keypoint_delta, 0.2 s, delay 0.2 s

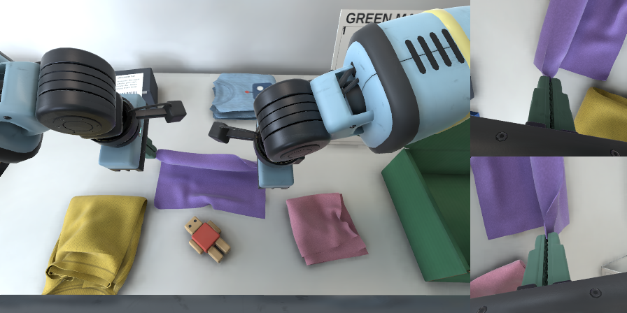R 58 381 249, -1 94 34, -1 -34 94, 2. L -167 359 269, 0 94 34, 0 34 -94, 1. Base. Head 0 54. Camera 1258, 0 81 58, 100 0 0

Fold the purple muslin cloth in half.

R501529461500497513500490520 L500533458500493521500494512 B500500500
